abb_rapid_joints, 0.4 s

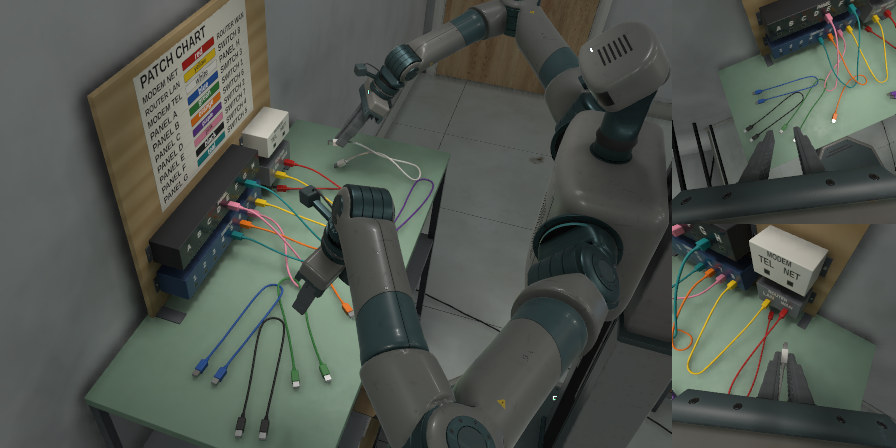R joints 110 63 -117 118 -107 49 -142, 640 -309 123, 50 23 -83, 41 -91 0, 12. L joints 129 73 -104 135 -82 83 -133, 473 336 259, 35 -10 -93, -26 -96 0, 36. Torso joints 633. Base. Camera 210 977 1054, 24 -70 -67, -94 -34 2
T_ROB_R: MoveAbsJ [110.0,63.3,-117.1,118.3,-106.8,49.3,-142.0], vmax, fine, tool0;
T_ROB_R: g_MoveTo 11.9;
T_ROB_L: MoveAbsJ [128.7,73.1,-104.5,134.7,-81.8,83.2,-133.5], vmax, fine, tool0;
T_ROB_L: g_MoveTo 36.0;
Set_torso [632.7];
Set_base [0.0,0.0,0.0];

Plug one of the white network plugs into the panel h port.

T_ROB_R: MoveAbsJ [117.3,58.4,-113.2,114.9,-94.4,58.1,-145.6], vmax, fine, tool0;
T_ROB_R: g_MoveTo 0.0;
T_ROB_L: MoveAbsJ [128.8,73.1,-104.5,134.7,-81.7,83.2,-133.5], vmax, fine, tool0;
Set_base [0.1,0.0,0.0];
